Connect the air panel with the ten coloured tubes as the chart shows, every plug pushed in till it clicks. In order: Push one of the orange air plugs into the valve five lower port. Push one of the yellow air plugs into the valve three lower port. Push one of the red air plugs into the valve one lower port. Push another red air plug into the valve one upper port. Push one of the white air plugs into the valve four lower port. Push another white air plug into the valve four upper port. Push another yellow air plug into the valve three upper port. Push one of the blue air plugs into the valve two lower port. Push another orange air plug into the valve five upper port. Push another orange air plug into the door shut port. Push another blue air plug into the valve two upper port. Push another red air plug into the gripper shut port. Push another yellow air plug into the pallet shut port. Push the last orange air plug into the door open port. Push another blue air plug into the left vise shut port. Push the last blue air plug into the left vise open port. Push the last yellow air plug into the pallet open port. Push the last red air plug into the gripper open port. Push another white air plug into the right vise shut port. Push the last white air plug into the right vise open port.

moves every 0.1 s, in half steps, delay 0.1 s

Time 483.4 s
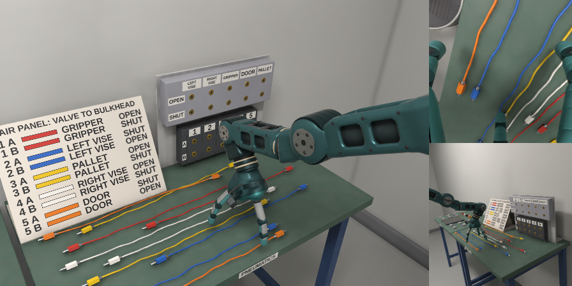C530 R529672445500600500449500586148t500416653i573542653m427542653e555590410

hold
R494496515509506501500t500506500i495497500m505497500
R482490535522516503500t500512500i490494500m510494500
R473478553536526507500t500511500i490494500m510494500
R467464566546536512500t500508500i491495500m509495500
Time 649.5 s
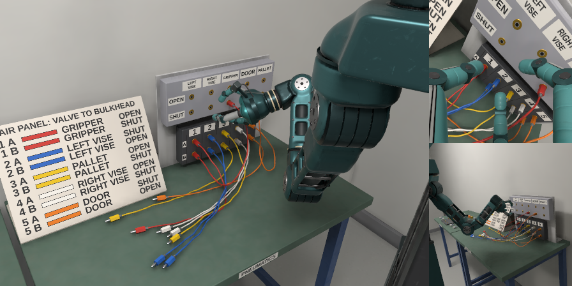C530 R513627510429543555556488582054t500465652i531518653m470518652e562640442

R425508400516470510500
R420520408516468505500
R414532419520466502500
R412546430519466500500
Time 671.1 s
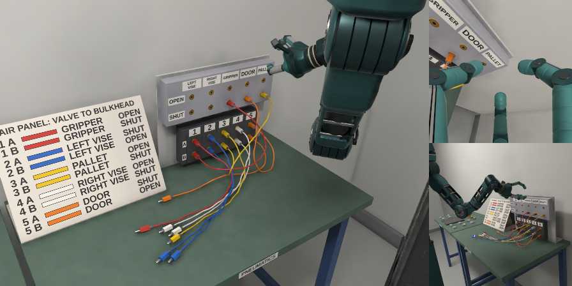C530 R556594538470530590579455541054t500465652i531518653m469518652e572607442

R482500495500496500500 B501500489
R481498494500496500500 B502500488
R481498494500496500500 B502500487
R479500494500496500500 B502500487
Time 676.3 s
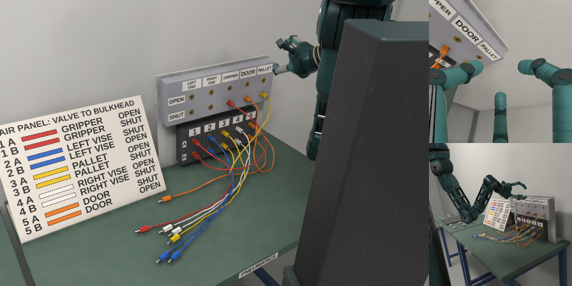C530 R561594538473530592580454538054t500465652i531518653m469518652e574616450

R455500490500490500500 B504500475
R456500489501488502500 B504500475
R455500490501490502500 B504500476
R455500490500490500500 B503500476
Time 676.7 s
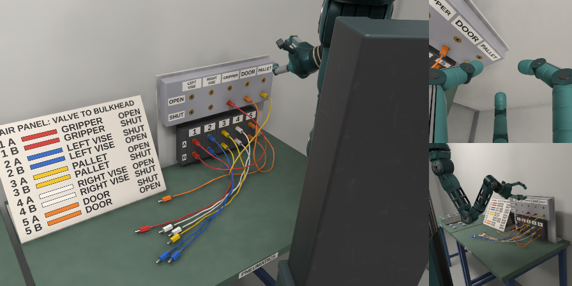C530 R561594538473530592581455538054t500465652i531518653m469518652e574617450

R455500490500490500500 B503500477
R456500489500490500500 B504500477
R456500489500490500500 B504500477
R457500491500490500500 B503500477
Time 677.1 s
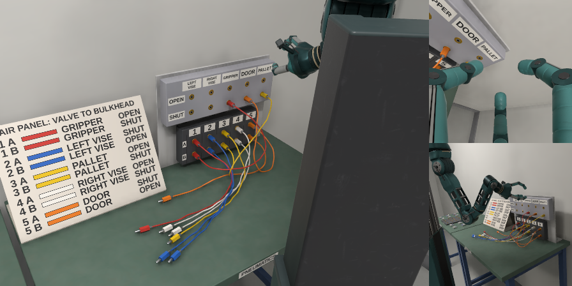C530 R560594538473530592580455538054t500465652i531518653m469518652e574618450

R457500491500490500500 B503500478
R459498490500490500500 B504500479
R459500490500490500500 B504500479
R460500492500490500500 B503500479
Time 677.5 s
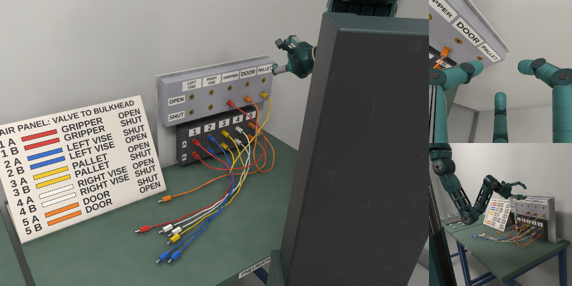C530 R560594538473530592580454539054t500465652i531518653m469518652e575618451

R461500492500492500500 B503500479
R463500491500492500500 B503500480
R463500491498492501500 B503500481
R463500491500492500500 B503500482
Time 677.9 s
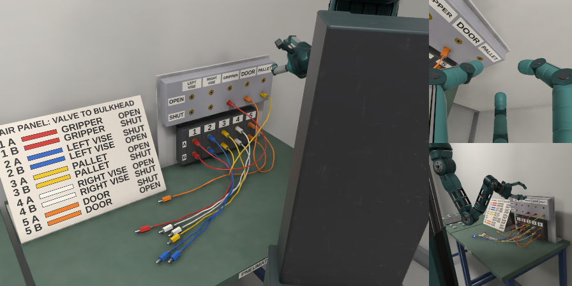C530 R560594538473530591580454539054t500465652i531518653m469518652e576619451

R463500491500492500500 B503500482
R466500492500492500500 B503500482
R467498494500492500500 B503500483
R468500493500492500500 B502500484
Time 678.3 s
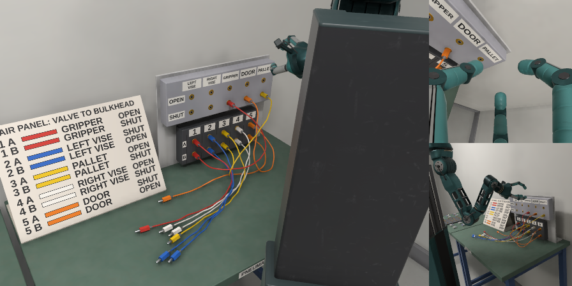C530 R559594538473530591580454539054t500465652i531518653m469518652e576619451

R468500493500492500500 B502500484
R470500493500492500500 B502500485
R470500493500494500500 B503500486
R472500492500494500500 B502500486
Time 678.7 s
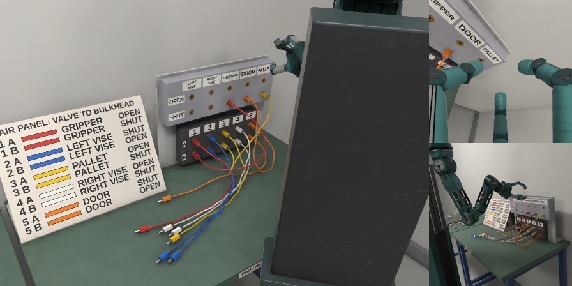C530 R559594538472530591580454540054t500465652i531518653m469518652e577619452

R473500494501494502500 B502500486
R475500495501494502500 B502500487
R475500494500494500500 B502500489
R477500495500494500500 B502500489
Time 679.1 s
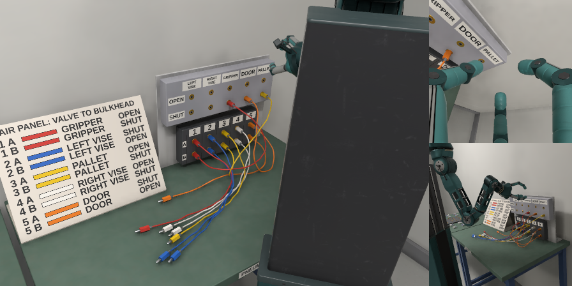C530 R558594538471530591580455540054t500465652i531518653m469518652e577619452

R477500495500496500500 B502500490
R480500496500496500500 B502500490
R482500495500496500500 B501500491
R482500497500496500500 B501500491
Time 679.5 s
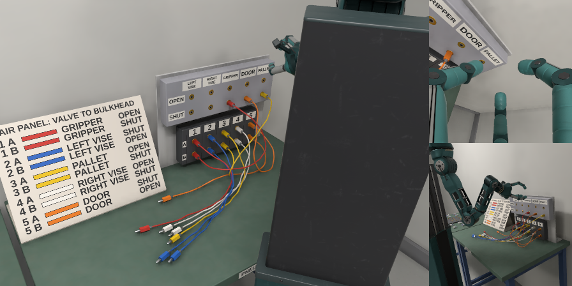C530 R558594538471530591580455540054t500465652i531518653m469518652e577620452

R482498497500496500500 B501500493
R484498497500496500500 B501500493
R486500496500496500500 B501500494
R489500497 B501500494
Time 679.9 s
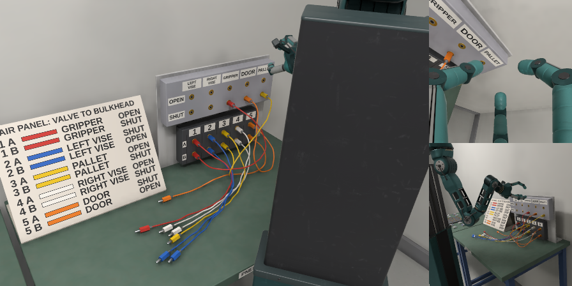C530 R557594538471530591579455540054t500465652i531518653m469518652e577620452

R489500497500496500500 B501500496
R489500497 B500500496
R491500499
R493500498 B500500498
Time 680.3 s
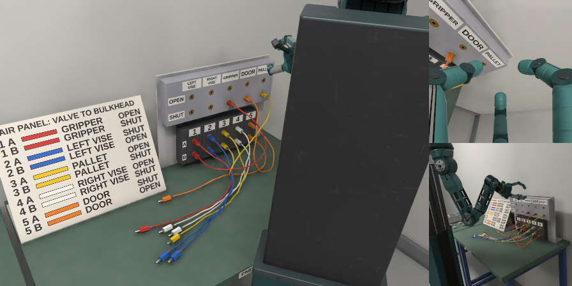C530 R556594538470530591579455541054t500465652i531518653m469518652e577620452

R493500498500498500500 B501500498
R496500499
R496500501
R496500501
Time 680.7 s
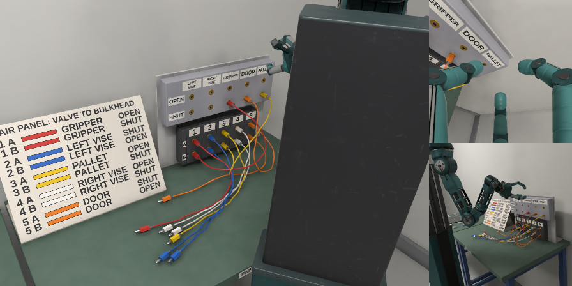C530 R556594538470530591579455541054t500465652i531518653m469518652e577620452

hold
hold
R499500498
hold
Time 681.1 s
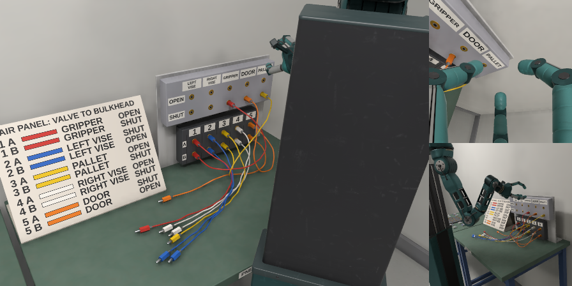C530 R555594538470530591579455541054t500465652i531518653m469518652e577620452

R500500500
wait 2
R480520483499486498500
R458540467498472494500
R439558455499462492500
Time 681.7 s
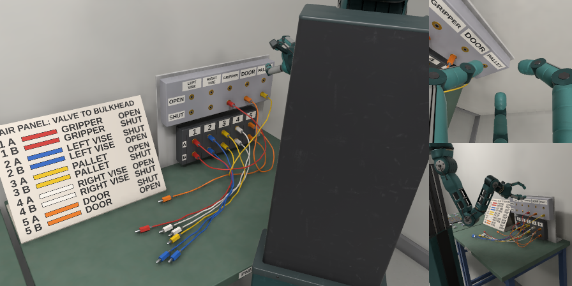C530 R554596537467530589577454544054t500465652i531518653m469518652e577620451

R428568448499454492500
R423574443502452493500
R423574443502454493500
R423574443502454493500
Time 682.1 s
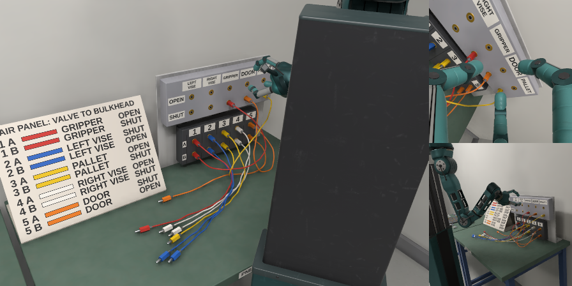C530 R538609526443533575558450565054t500465652i531518653m469518652e574622443

R423574443502456493500
R423574445504456492500
R423574443504454492500
R423574443503454491500
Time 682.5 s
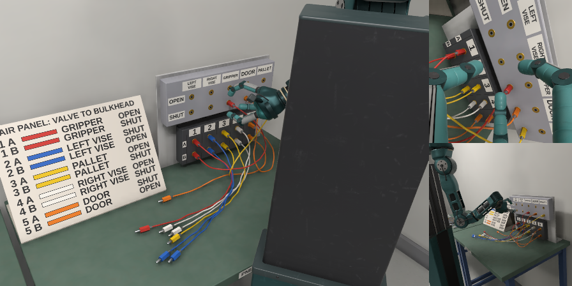C530 R521625514424534555532446578054t500465652i531518653m469518652e571623436

R421574444501452491500
R421572446501450489500
R421572446500448487500
R420572448500448487500
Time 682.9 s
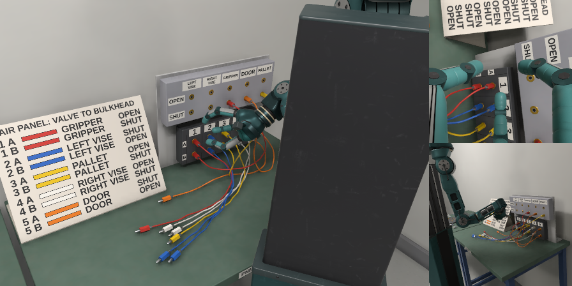C530 R504641502412539526500444583054t500465652i531518653m469518652e569623438

R420574448500446487500
R428572452498448486500
R439570461493452484500
R456570474492466482500
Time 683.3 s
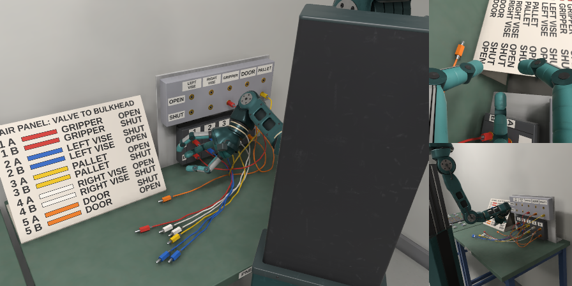C530 R487657490412547491464446576054t500465652i531518653m469518652e561620449

R472570486494480483500
R485566492496490489500
R492556494498494492500
R497534497498498494500
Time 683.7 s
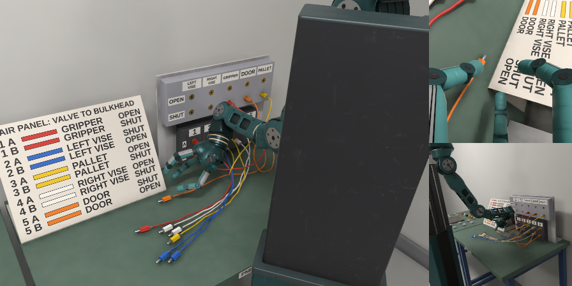C530 R480671486420554473445454570054t500465652i531518653m469518652e551615460

hold
hold
hold
hold
